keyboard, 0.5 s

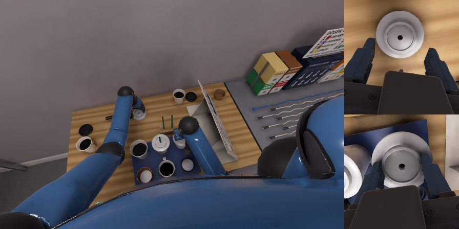R 52 737 289, -5 98 19, 97 0 25, 58. L -222 807 499, 2 98 19, 99 0 -14, 76. Base. Head -14 60. Camera 884, 0 87 50, 100 0 0

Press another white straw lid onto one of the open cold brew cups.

R> s1 x5 L> f6 w6
